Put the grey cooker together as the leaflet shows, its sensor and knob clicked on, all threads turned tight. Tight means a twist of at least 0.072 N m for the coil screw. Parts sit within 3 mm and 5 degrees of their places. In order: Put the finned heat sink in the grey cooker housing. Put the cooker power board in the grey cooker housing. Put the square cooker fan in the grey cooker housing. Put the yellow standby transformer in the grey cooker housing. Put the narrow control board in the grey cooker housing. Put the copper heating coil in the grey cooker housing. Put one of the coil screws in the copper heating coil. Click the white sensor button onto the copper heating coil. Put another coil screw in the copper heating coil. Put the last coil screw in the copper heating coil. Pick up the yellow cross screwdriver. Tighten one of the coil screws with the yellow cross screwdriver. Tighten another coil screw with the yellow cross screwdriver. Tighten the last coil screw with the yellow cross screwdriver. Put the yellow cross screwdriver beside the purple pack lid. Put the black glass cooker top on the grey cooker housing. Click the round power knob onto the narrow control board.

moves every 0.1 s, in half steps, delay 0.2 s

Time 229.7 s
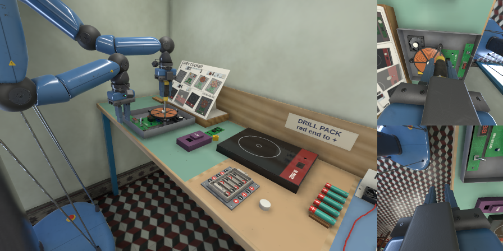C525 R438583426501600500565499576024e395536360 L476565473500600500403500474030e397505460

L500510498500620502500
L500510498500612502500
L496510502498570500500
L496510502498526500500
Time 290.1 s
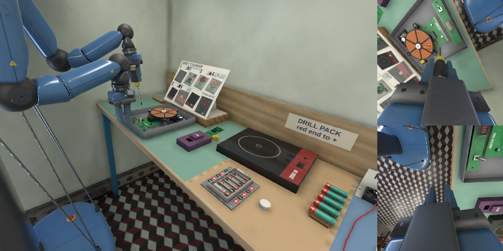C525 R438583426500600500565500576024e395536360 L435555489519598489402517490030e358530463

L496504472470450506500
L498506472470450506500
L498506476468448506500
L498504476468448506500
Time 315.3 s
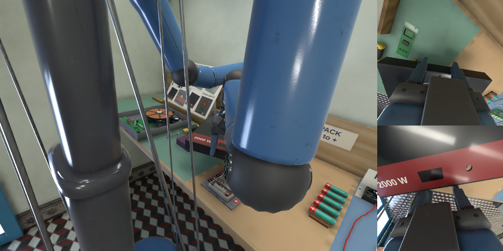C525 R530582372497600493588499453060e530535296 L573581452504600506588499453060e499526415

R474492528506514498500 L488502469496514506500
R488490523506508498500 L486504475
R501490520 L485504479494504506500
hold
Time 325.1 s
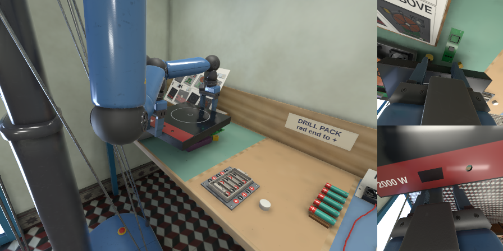C525 R472582404495600494576500435060e472535328 L531581473505600505576500435060e452526447

B498506498
B497506498
B498507498
B497508498
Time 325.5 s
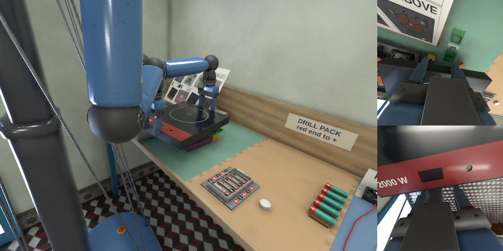C525 R470582405495600494576500435060e469535329 L530581474505600505576500435060e451526448

B497508498
B497509498
B497509497
B497510497
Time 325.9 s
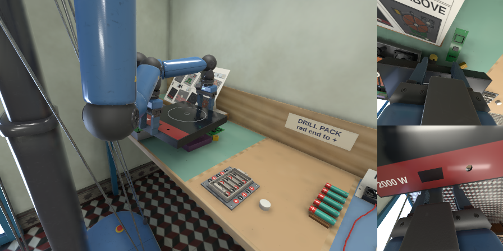C525 R467582407495600494575500434060e466535331 L527581476505600505576500435060e448526450

B496510497
B496510498
B496510497
B497510497
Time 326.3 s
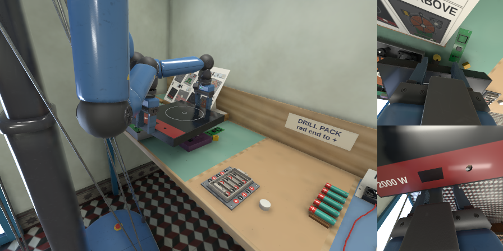C525 R463582410495600494575500434060e462535334 L524581478505600505575500434060e445526453

B497509497
B497509498
B497508498
B497508498
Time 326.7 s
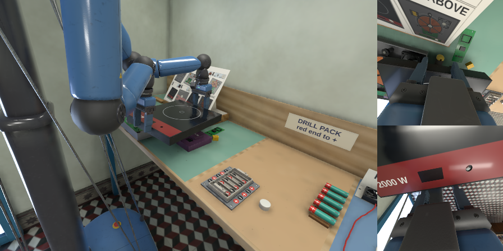C525 R460582412495600494574500433060e458535336 L521581480505600505574500433060e442526455

B497507498
B498507498
B498506498
B498505499
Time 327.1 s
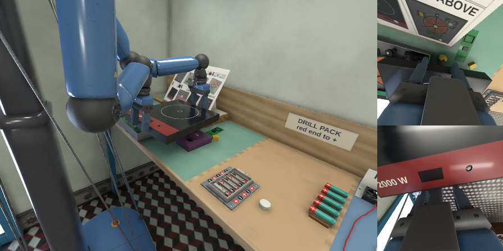C525 R457582414495600494574500433060e455535338 L519581481505600505574500433060e440526457

B499504499
B499503499
hold
hold
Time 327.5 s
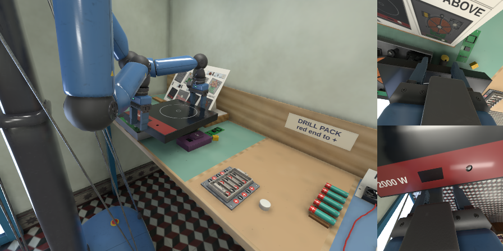C525 R456582415495600494574500432060e453535339 L518581482505600505574500433060e438526458

B500501500
hold
B499502499
B499503499
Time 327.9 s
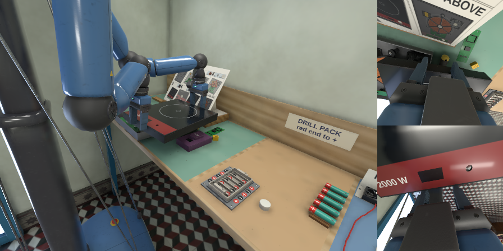C525 R456582415495600494574500432060e453535339 L518581482505600505574500433060e438526459

B498505499
B498506499
B498507498
B498507498
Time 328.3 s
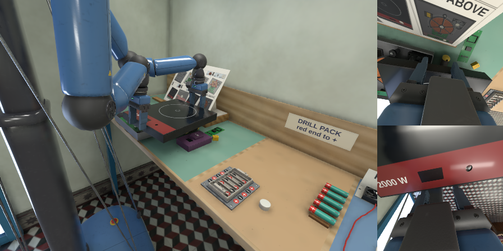C525 R454582416495600494573500432060e451535340 L517581483505600505574500432060e437526460

B497507498
B497508498
B497509497
B497510497
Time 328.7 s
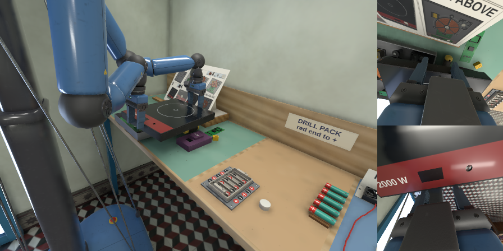C525 R451582418495600494573500432060e448535342 L514581485505600505573500432060e434526462

B496510498
B496510498
B497509497
B497510497
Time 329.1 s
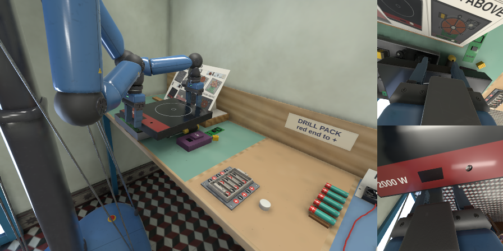C525 R448582421495600494572500431060e444535345 L512581487505600505573500431060e431526464

B497510497
B496509497
B497509498
B497509498
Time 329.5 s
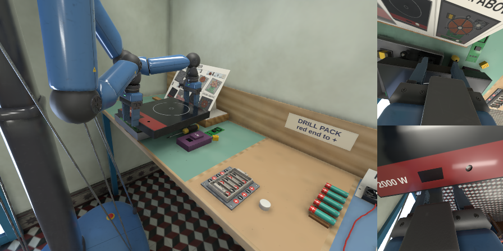C525 R445582423495600494572500430060e440535347 L509581488505600505572500431060e429526467

B497508498
B497507498
B498506498
B498506498
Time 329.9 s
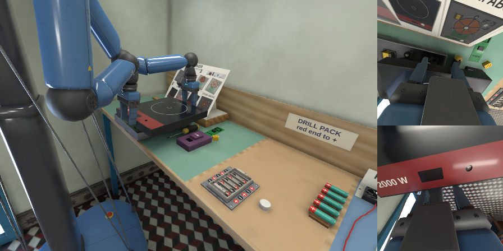C525 R442582425495600494571500430060e437535350 L506581491505600505572500430060e426526469

B498505499
B499504499
B499503499
hold
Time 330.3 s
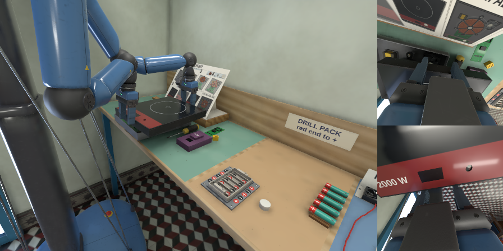C525 R441582427495600494571500430060e435535351 L505581491505600505571500430060e425526471

hold
hold
B500501500
B499503499
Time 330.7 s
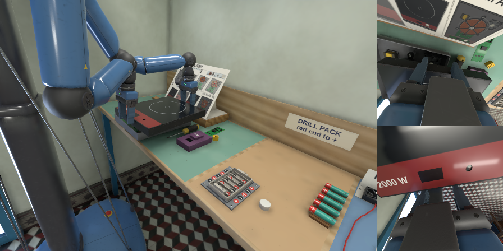C525 R440582427495600494571500430060e434535351 L505581492505600505571500430060e424526471

B499504499
R509490519506502494500 B498505499
B498506499
R511492517 B497506498
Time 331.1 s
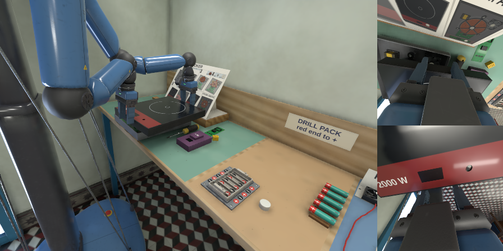C525 R439582428495600494571500429060e433535352 L504581492505600505571500430060e423526472

B498507498
B497508498
B497509498
B497509497
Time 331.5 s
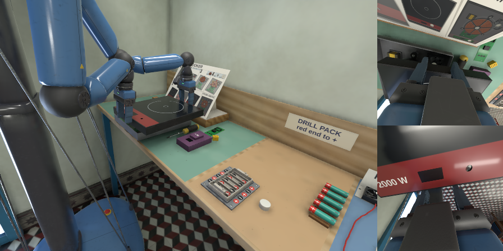C525 R437582429495600495570500429060e430535354 L502581494505600505571500429060e421526474

B497509497
B497509497
B496510498
B496510497
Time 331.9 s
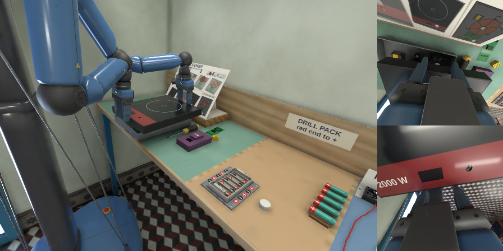C525 R434582432495600494570500428060e427535357 L500581496505600505570500429060e418526476

B496510497
B497509497
B497509498
B497509498
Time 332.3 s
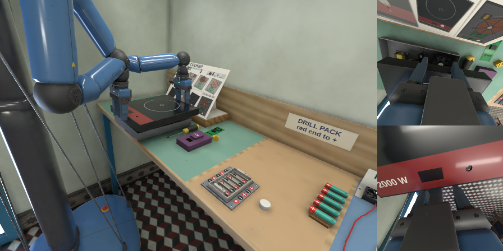C525 R430582435495600495569500428060e423535359 L497581498505600505569500428060e415526479

B497509498
B497508498
B498507498
B498506498
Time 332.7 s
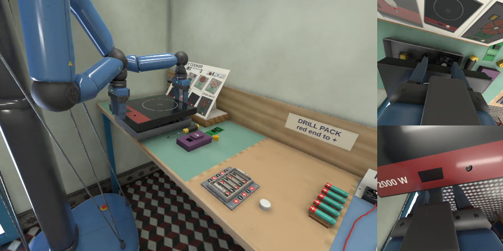C525 R428582437495600495569500427060e419535362 L494581500505600505569500428060e413526482

B498506498
B498505499
B499504499
hold
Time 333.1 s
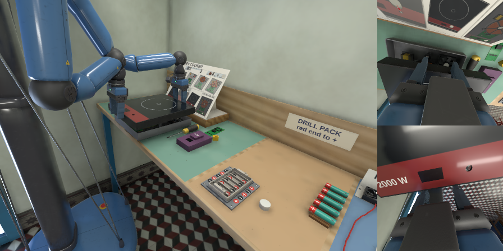C525 R426582439495600495568500427060e417535363 L493581501505600505568500427060e411526484

B499501499
hold
B499501500
B500502500
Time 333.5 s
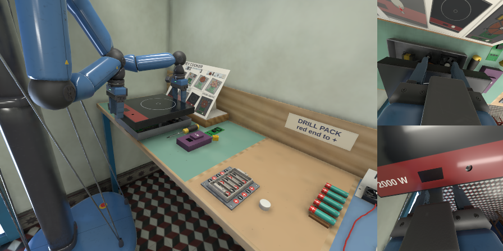C525 R425582439495600495568500427060e416535364 L493581501505600505568500427060e411526484

B499504499
B498506498
B497507498
B497508498
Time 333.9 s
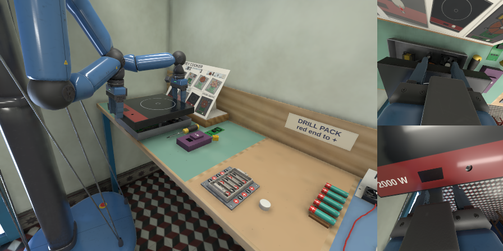C525 R424582440495600495568500427060e415535365 L492581502505600505568500427060e410526485

B497508498
B497509498
B497509498
B497509497
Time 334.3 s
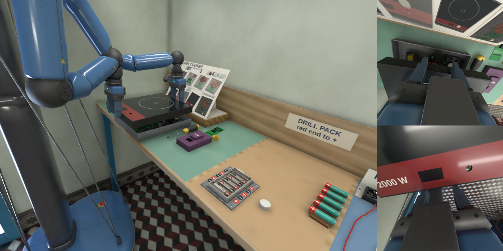C525 R421582442495600495568500426060e412535367 L489581504505600505568500426060e407526487

B497509497
B497509497
B497509498
B497508498
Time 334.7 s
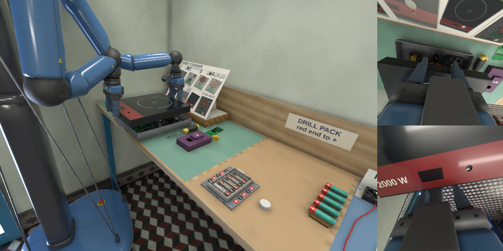C525 R419582445495600495567500426060e408535370 L487581506505600505567500426060e405526490

B497507498
B498505498
B499504499
B499503500
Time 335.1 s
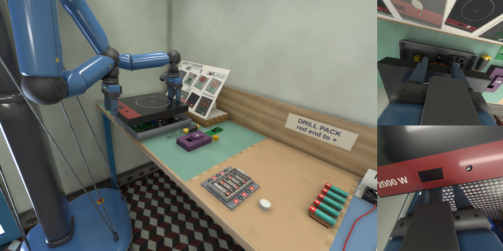C525 R416582447495600495566500425060e406535372 L485581508506600505567500425060e403526492

hold
hold
hold
R526494526 L494506496
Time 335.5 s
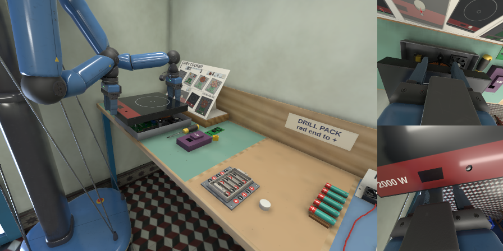C525 R416582448495600495566500425060e405535372 L484581508505600505567500425060e402526493

R537498539 L510510507496502506500
R543500545 L515514511
R541502543 L513516511
R534508534506502494500 L502522502496502506500
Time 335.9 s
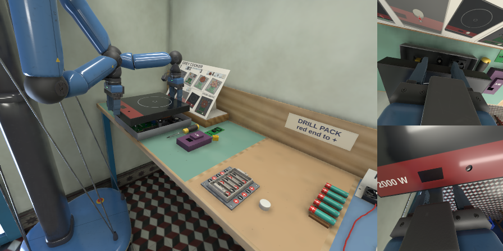C525 R421584452494600495566500425060e405536377 L490582512505600505566500425060e407523494

R522514524 L490526493
R515514517 L483526487
R513508517 L481522485
R513500517
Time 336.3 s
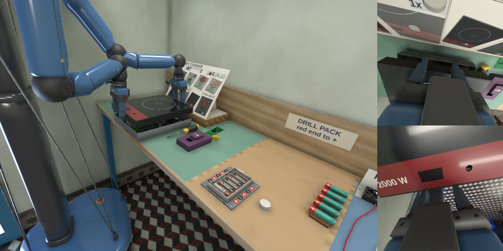C525 R423588454495600495566500425060e406536380 L492587514505600504566500425060e410521496

L483508487
hold
hold
hold
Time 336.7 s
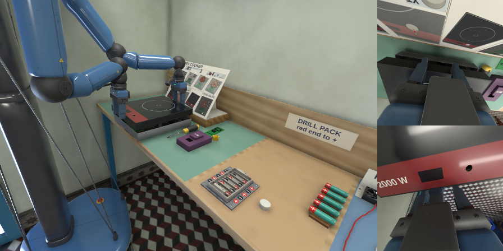C525 R423589454495600495566500425060e405536379 L492588514506600505566500425060e410521496

hold
R515496515 L483510485
R519502515506502496500 L485518485498502506500
R519504517 L485520485
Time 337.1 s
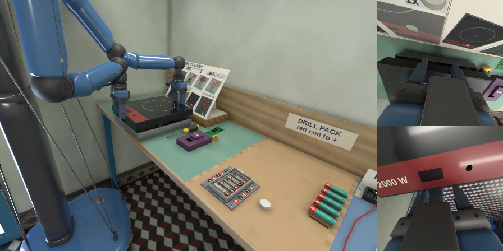C525 R423590454495600495566500425060e405536379 L492588514506600505566500425060e411521496

R517502517 L483518485
R515500517 L481518485
R513498517 L481516485
R513494519
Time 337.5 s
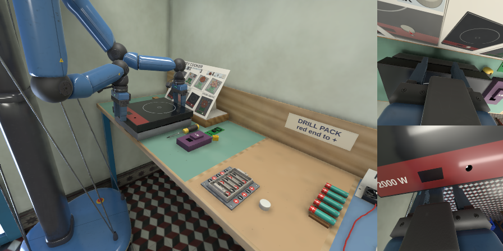C525 R424592453494600495566500425060e405536379 L493591514506600505566500425060e411521496

hold
L479504487
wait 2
R515492517 L479510487
R515496517 L479512489
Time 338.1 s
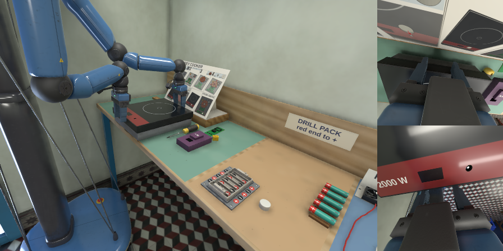C525 R423593454494600495566500425060e405536380 L493592514506600505566500425060e412520496

R513498519 L479514489
R513498519 L479516487
R515500517 L481516487
R515500517 L481516485
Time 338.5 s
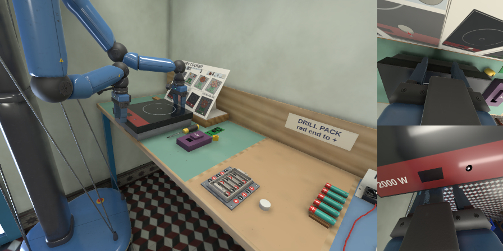C525 R423594454494600495566500425060e405536380 L492594514506600505566500425060e412520496

R513498517 L479514485
R513498517 L479514487
hold
hold
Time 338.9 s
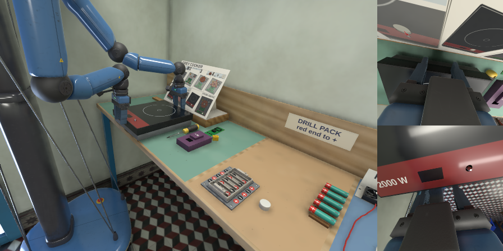C525 R423596454494600495566500425060e405536380 L492595514506600505566500425060e412520496

hold
R502498504504500498500 L487502489498502504500
R492498493502500498500 L493500491498500502500
R489498491504500494500 L496500496493500508500
R489494489509500491500 L498494498489500513500
